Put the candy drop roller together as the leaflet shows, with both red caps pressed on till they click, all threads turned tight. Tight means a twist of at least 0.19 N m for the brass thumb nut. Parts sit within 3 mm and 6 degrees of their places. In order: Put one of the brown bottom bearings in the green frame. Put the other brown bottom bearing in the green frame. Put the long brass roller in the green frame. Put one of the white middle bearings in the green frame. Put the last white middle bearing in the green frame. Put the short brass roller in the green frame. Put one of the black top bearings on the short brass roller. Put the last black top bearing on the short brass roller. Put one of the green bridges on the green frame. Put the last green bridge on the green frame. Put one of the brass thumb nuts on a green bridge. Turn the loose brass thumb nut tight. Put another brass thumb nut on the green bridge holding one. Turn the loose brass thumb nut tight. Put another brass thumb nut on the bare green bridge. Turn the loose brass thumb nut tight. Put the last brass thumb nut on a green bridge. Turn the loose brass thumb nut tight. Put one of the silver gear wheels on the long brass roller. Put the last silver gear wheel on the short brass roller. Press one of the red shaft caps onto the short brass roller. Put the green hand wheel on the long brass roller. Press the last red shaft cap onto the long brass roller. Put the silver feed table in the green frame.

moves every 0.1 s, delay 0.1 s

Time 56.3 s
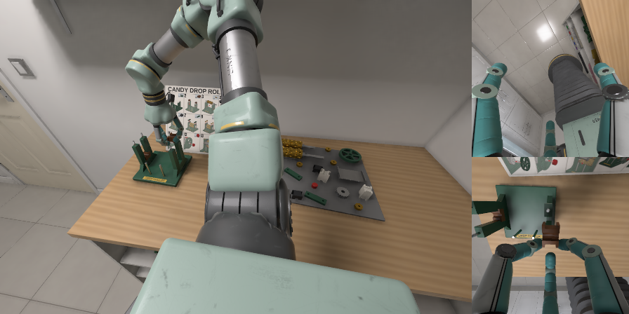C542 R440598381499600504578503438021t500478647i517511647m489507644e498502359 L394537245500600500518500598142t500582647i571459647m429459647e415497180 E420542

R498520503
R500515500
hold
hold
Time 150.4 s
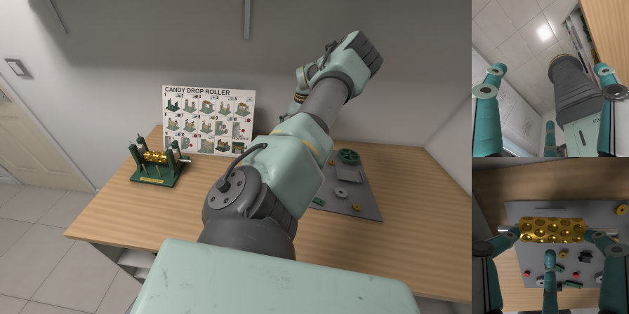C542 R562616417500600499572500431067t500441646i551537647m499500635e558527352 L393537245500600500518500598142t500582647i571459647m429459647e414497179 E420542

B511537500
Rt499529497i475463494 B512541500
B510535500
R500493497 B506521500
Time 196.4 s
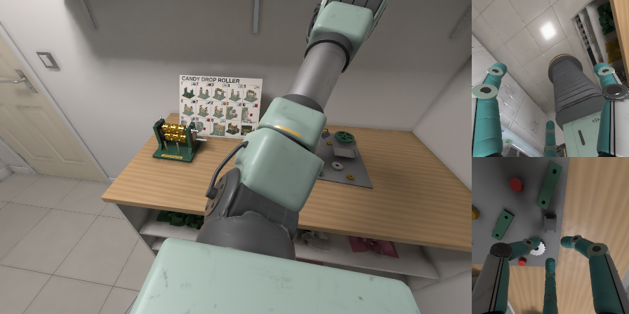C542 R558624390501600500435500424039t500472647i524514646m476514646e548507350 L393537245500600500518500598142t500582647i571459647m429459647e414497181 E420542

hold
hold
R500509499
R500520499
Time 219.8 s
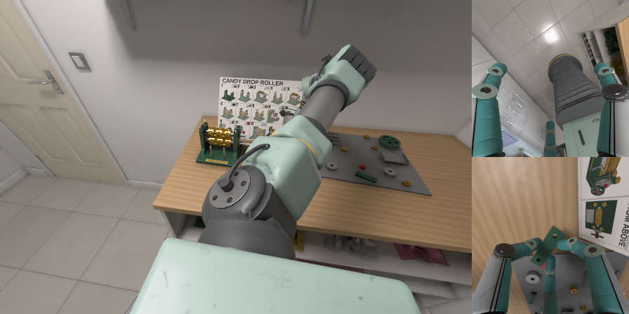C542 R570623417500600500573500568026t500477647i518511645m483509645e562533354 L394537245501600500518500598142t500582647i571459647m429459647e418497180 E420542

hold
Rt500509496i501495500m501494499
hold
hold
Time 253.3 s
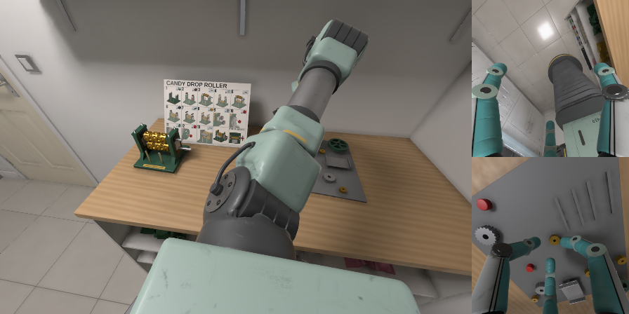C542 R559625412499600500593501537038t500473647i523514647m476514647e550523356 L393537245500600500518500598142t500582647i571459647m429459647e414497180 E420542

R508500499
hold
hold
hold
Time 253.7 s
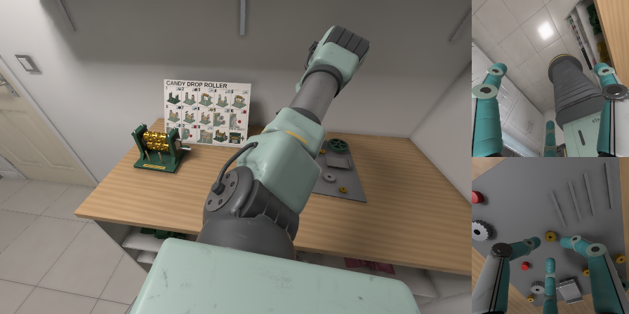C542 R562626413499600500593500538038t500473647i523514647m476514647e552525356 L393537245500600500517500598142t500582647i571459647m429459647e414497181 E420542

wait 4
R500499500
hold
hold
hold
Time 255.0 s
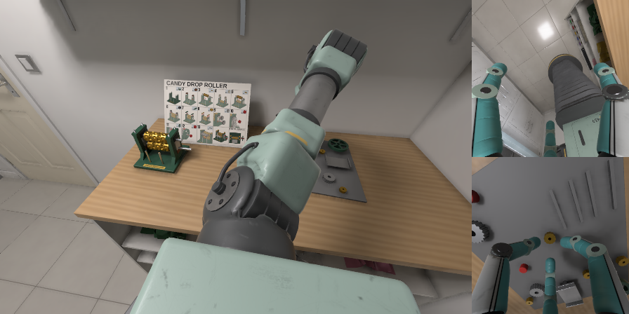C542 R562631413499600500592500538038t500473647i523514647m476514647e552529358 L393537245500600500518500598142t500582647i571459647m429459647e414497181 E420542

R501526499
R501523499
R500515499
hold
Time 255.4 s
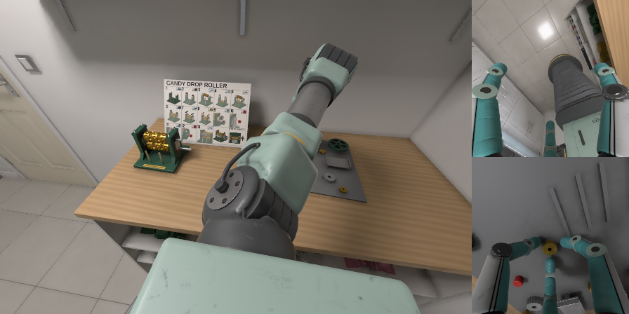C542 R562638413500600500592500538038t500473647i523514647m476514647e552533359 L393537245500600500518500598142t500582647i571459647m429459647e414497180 E420542

hold
Rt500504500i496497500m504498500
Rt500512500i489493500m510494500
Rt500512500m510494500
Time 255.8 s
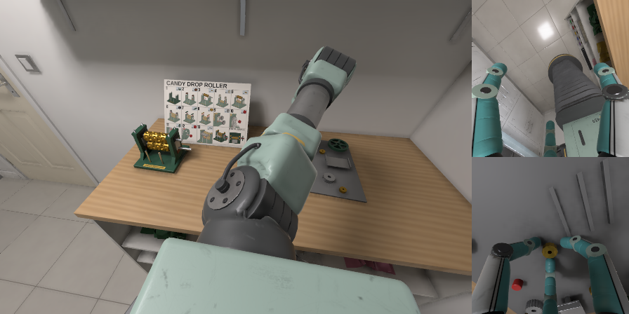C542 R562639413500600501592499538035t500475647i523513647m478513647e552535360 L393537245500600500518500598142t500582647i571459647m429459647e414497181 E420542

Rt500504500i496497499m503498500
Rt500502498i494496496m505497497
Rt500505496i494497495m508494494
Ri494497497m507494496
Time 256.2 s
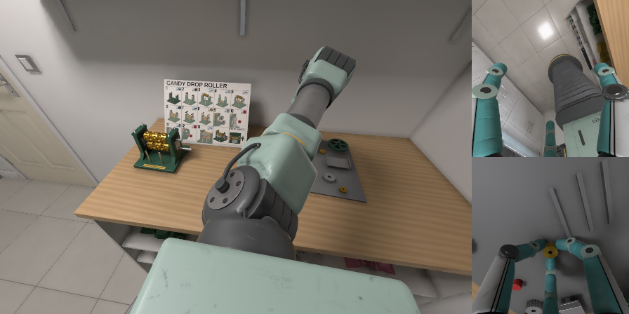C542 R562639413501600501592499538021t500482646i516509646m484511647e552534360 L393537245500600500518500598142t500582647i571459647m429459647e414497181 E420542

R501499498i495499498
Rm506494497
Rm505494497
hold
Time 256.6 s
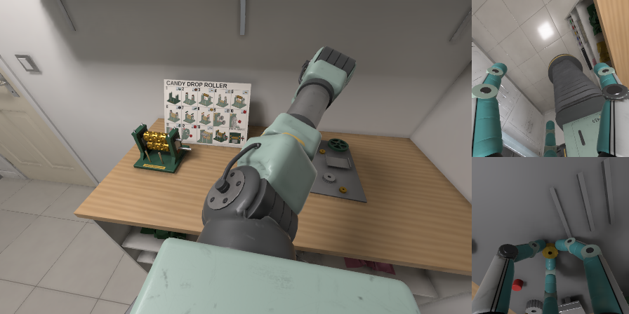C542 R562640413500600500592499538021t500482646i516509646m484510646e552535360 L393537245500600500518500598142t500582647i571459647m429459647e414497181 E420542

hold
R501495499
R501490499
R501484499i496498499m506493497
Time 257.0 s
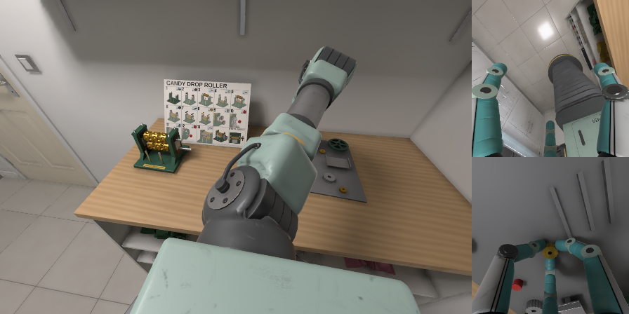C542 R562639413500600500592500538021t500482646i515509646m483510646e552535360 L393537245500600500518500598142t500582647i571459647m429459647e414497180 E420542

R500477499
R500469498
R501462499
R501462499
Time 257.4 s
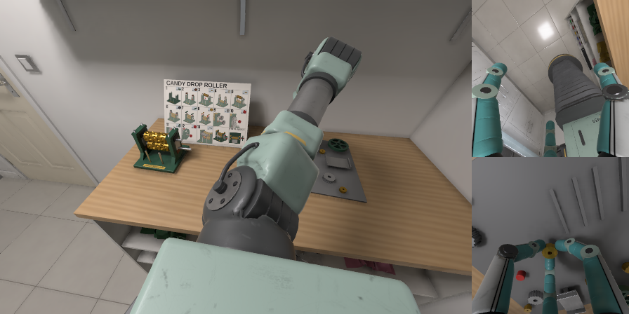C542 R562632413500600501592499538021t500482646i515509646m482509646e552530358 L393537245500600500518500598142t500582647i571459647m429459647e414497180 E420542

R501466499
R500478499i498499499m508493496
R500487499
hold
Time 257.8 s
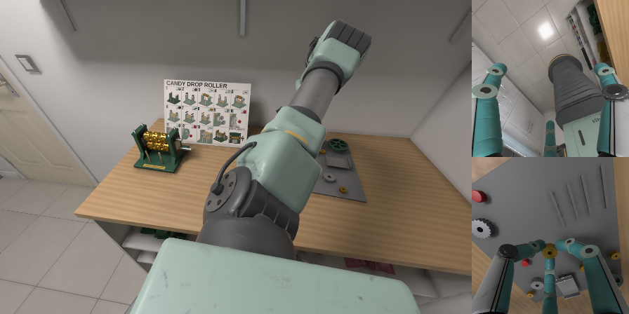C542 R562623413501600501592499538021t500482646i515509646m483509646e552523356 L393537245500600500518500598142t500582647i571459647m429459647e414497181 E420542

hold
hold
hold
R501491498
R501482498
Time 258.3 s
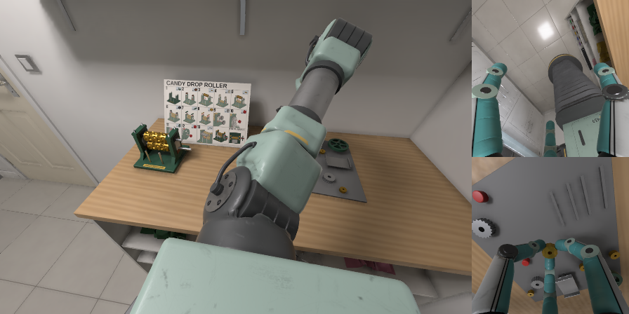C542 R562622413500600500592499538021t500482646i515509646m483509646e552522355 L393537245500600500518500598142t500582647i571459647m429459647e414497180 E420542

R501470498
R501462498i499499499
R500463499e493481495
R501469499
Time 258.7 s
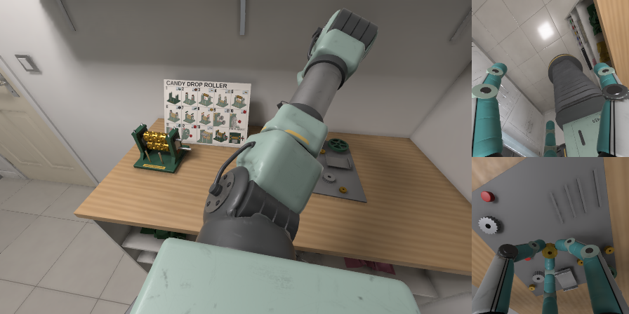C542 R562615413500600501592499538021t500482646i515509646m483509646e551518353 L393537245500600500518500598142t500582647i571459647m429459647e414497180 E420542

R500480499
Rt500504499i499500500m505496497
hold
hold
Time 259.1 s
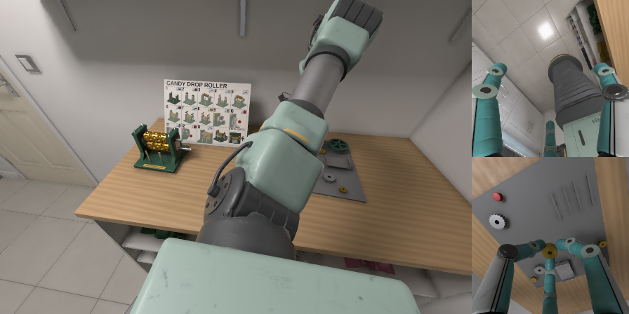C542 R562607413501600500592499539021t500482646i516509646m483509646e550514352 L393537245500600500518500598142t500582647i571459647m429459647e415497181 E420542

hold
hold
B502500500
B508500500
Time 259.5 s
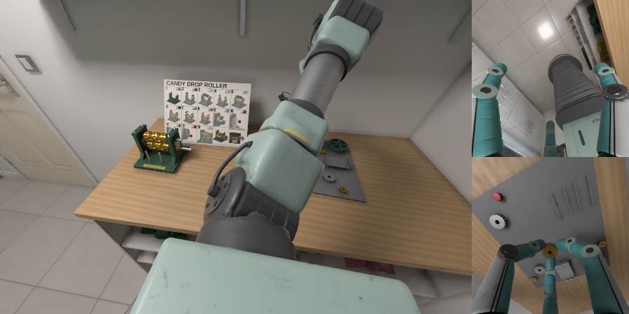C542 R562607413500600500592500538021t500482646i516509646m483509646e550513352 L393537245500600500518500598142t500582647i571459647m429459647e414497181 E420542

B517501500
B527501500
B536501500
R496498499 B544501500
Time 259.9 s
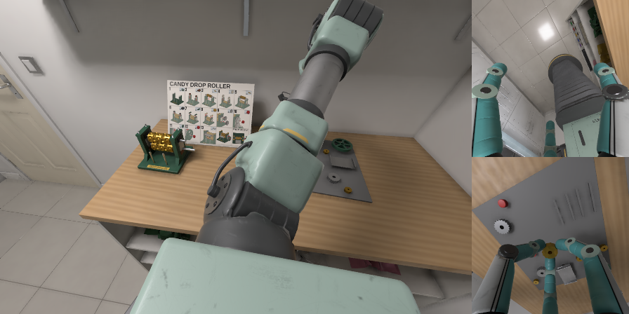C542 R561607413500600500592500538021t500482646i516509646m483509646e549513352 L393536245500600500517500598142t500582647i571459647m429459647e414497181 E420542

B551502500
B556502500
B560502499
B563502499
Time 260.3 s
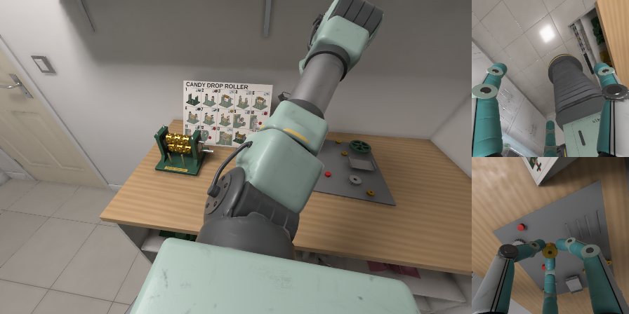C542 R562607413500600500592499538021t500482646i516509646m483509646e552513352 L393537245500600500518500598142t500582647i571459647m429459647e417497180 E420542

B565502499
B564502500
B562502500
B558502500
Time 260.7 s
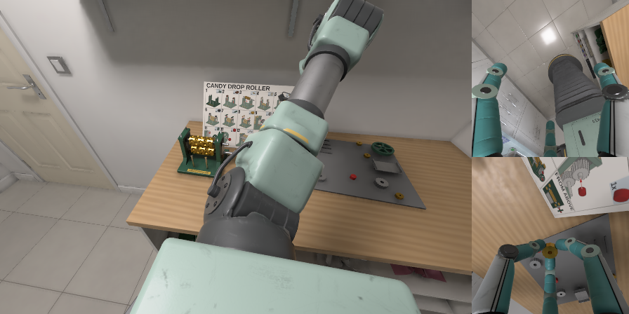C542 R562607413501600500592499538021t500482646i516509646m483509646e553513352 L393537245501600500518500598142t500582647i571459647m429459647e418497180 E420542

B554502500
B548502500
B540502500
B532501500
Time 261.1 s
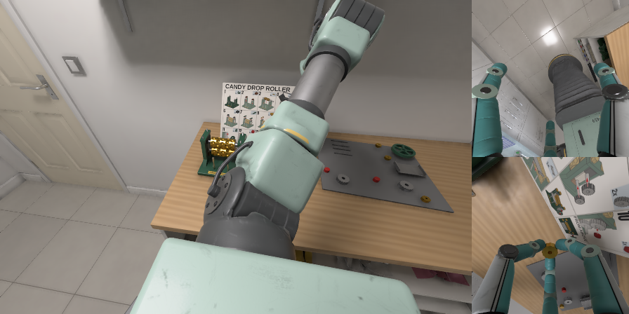C542 R563607413501600500592499538021t500482646i516509646m483509646e553514351 L394537245501600500518500598142t500582647i571459647m429459647e418497180 E420542

B523501500
B513500500
hold
hold
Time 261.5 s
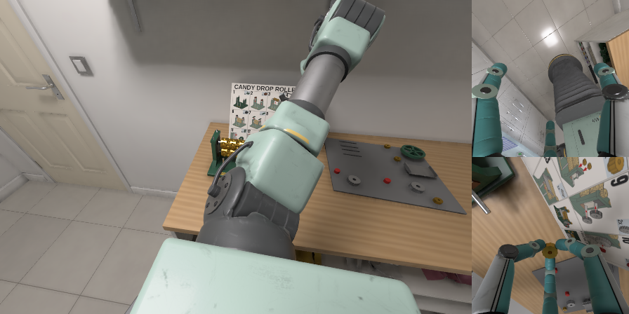C542 R563607413501600500592499538021t500482646i516509646m483509646e552514352 L394537245501600500518500598142t500582647i571459647m429459647e416497180 E420542

hold
hold
R497498499500500500500
hold
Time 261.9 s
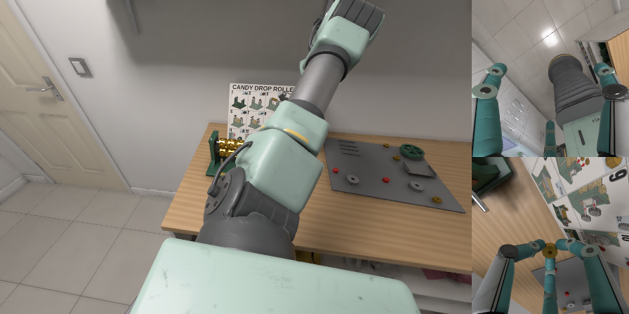C542 R562607413500600500592500538021t500482646i516509646m483509646e549514352 L393537245500600500518500598142t500582647i571459647m429459647e414497180 E420542

hold
hold
R503498498
hold
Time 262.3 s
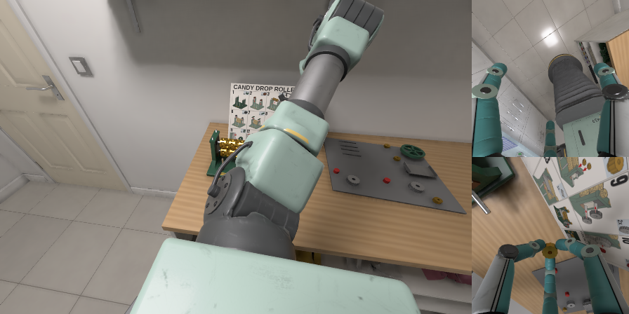C542 R562607413500600500592500538021t500482646i516509646m483509646e550514352 L393537245501600500518500598142t500582647i571459647m429459647e415497181 E420542

hold
hold
R493490498
R485482498500498500500
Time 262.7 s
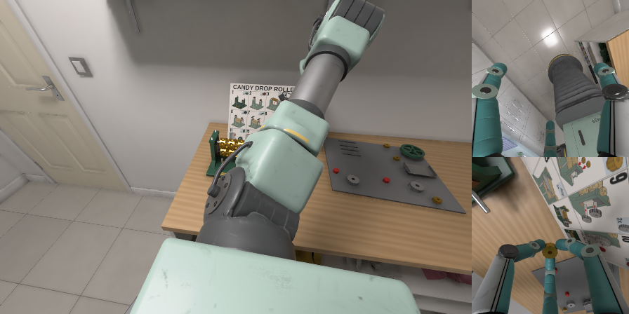C542 R562607413500600500592500538021t500482646i516509646m483509646e550513352 L393537245500600500518500598142t500582647i571459647m429459647e414497181 E420542

R468478497500490500500
R453479496500482500500
R441484496500476500500
R435487496500475500500
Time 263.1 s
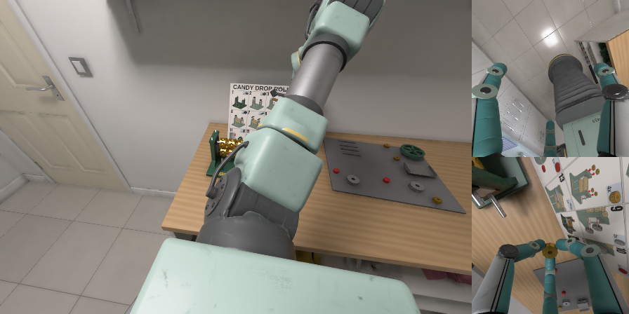C542 R552601412500600500587499549021t500482646i516509646m483509646e546508351 L393537245500600500518500598142t500582647i571459647m429459647e414497181 E420542

R433489496500476501500
R433490496500477501500
R434490495500477501500
R434490495500477501500
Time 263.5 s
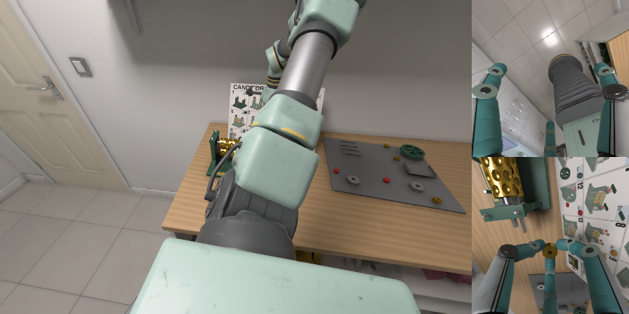C542 R530598411500600500571500570021t500482646i516509646m483509646e540503351 L393537245500600500518500598142t500582647i571459647m429459647e415497181 E420542

R433490495500476501500
R433490495499476501500e470496509
R433490495499477501500
R434490495500477500500
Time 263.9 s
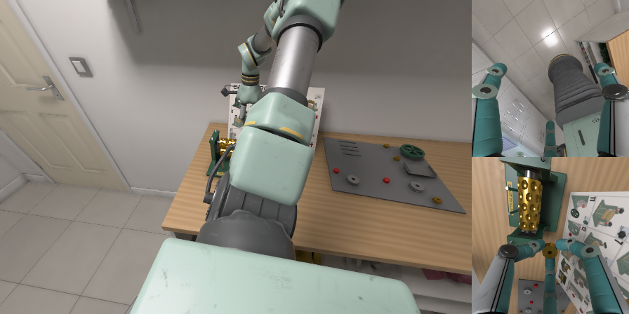C542 R509595410500600500550500587021t500482646i516509646m483509646e531500352 L393537245500600500518500598142t500582647i571459647m429459647e415497181 E420542

R434492495500475501500
R437495495500475501500
R449503496500480501500
R464509497
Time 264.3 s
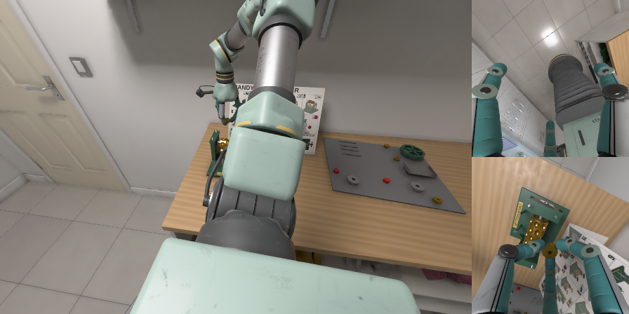C542 R488594409500600500525500597021t500482646i516509646m483509646e522500355 L394537245500600500518500598142t500582647i571459647m429459647e415497180 E420542

R481510498
R492506498
hold
hold
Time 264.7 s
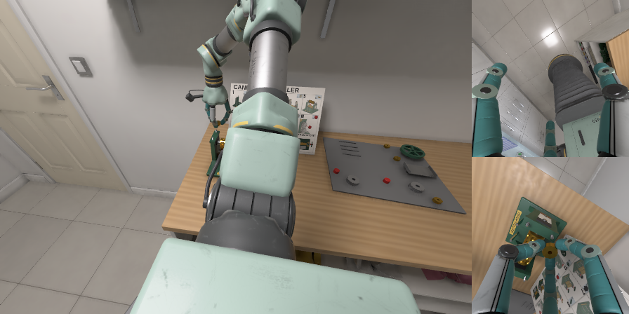C542 R480597408500600500519500598021t500482646i516509646m483509646e517503358 L394537245500600500518500598142t500582647i571459647m429459647e415497180 E420542

hold
hold
hold
R498502500500499500500
R496506501
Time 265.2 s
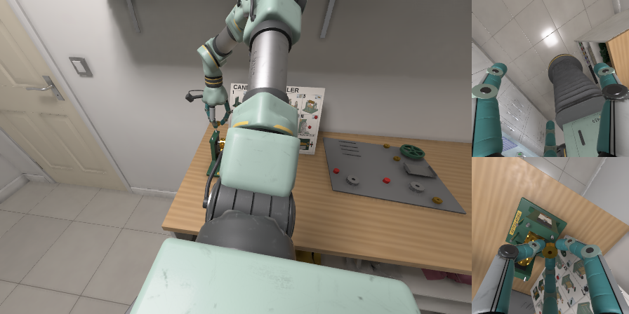C542 R480597408499600500519500598021t500482646i516509646m483509646e517503358 L394537245500600500518500598142t500582647i571459647m429459647e415497180 E420542

R495510501
R497511500
R499507499
R500503498
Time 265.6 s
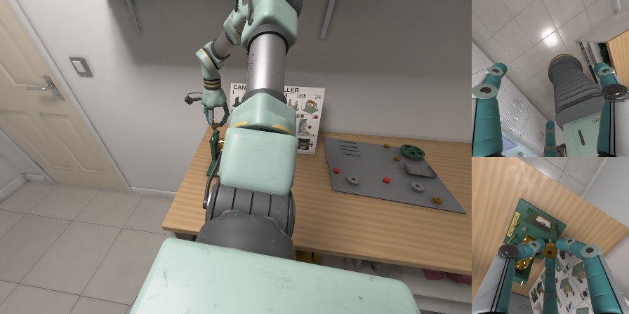C542 R479600409500600500518500598021t500482646i516509646m483509646e516505360 L394537245500600500518500598142t500582647i571459647m429459647e415497180 E420542

R501500498
hold
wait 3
R501501499
R501503498499500500500
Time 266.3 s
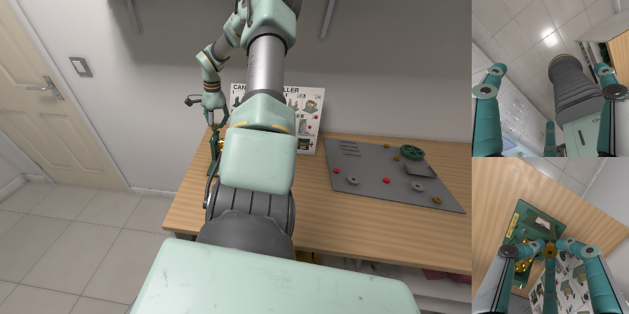C542 R479601409500600500518500598021t500482646i516509646m483509646e516505360 L394537245500600500518500598142t500582647i571459647m429459647e415497180 E420542

R501506498
R501506498
R501504499
hold
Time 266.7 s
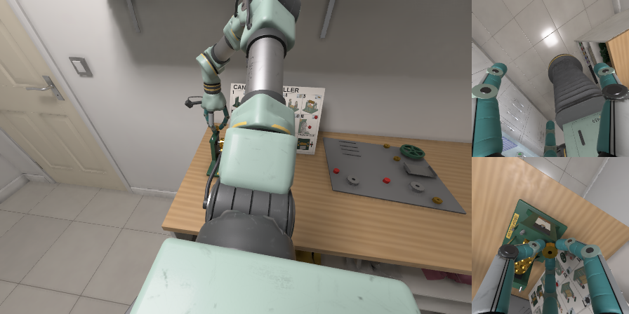C542 R479603409500600499518501598021t500482646i516509646m483509646e516507361 L394537245500600500518500598142t500582647i571459647m429459647e415497180 E420542

hold
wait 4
R501499498t500507496i495497498m507493496
R501500498500504500500t500509496i493496497m508492495
R501500498500524500500t500510496i492496497m510491495e489498500
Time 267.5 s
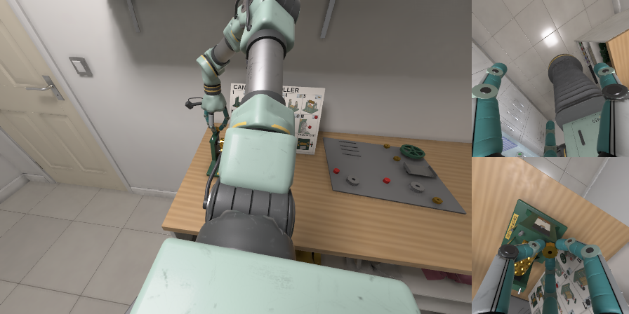C542 R479604409500600499518501598021t500482646i516509646m483509646e516507361 L394537245500600500518500598142t500582647i571459647m429459647e415497180 E420542

R501499498500546500500
R501499499500565499500t499509496m510490494
R501499499500572499500t499510495i491495496m512489493
R501499499500575499500t499512494i489494495m513488492
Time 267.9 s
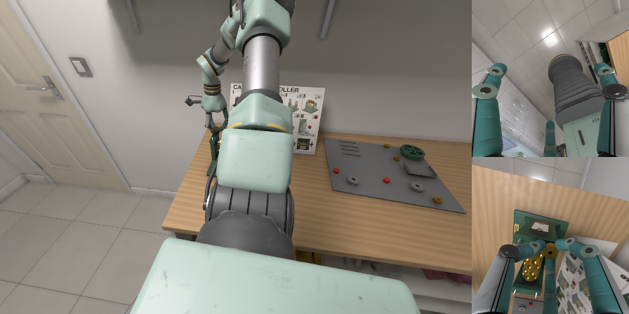C542 R478604409499600499553501585020t500483646i516509646m484509646e512505361 L394537245500600500518500598142t500582647i571459647m429459647e415497180 E420542

R502499498501575500500t499512494i488494494m514487491e472491495
R501499498501576500500t499512494
R501499498500576500500t499512494
R501499498500576500500
